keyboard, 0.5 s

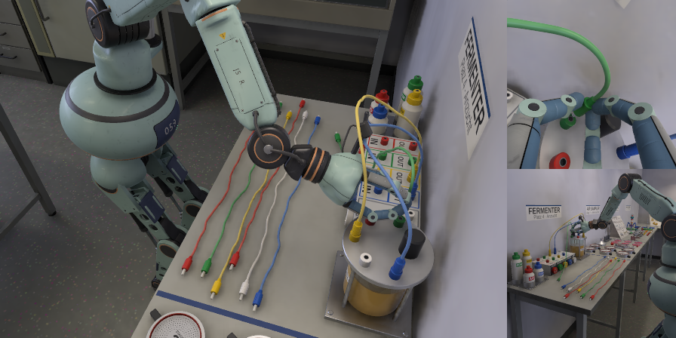R 254 529 467, 92 29 -28, -26 -12 -96, 6, tips 0 -18 146, 6 5 142, -5 5 143. Base. Camera 756, -1 69 72, 100 1 0

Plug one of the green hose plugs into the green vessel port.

> f18 j2 x1
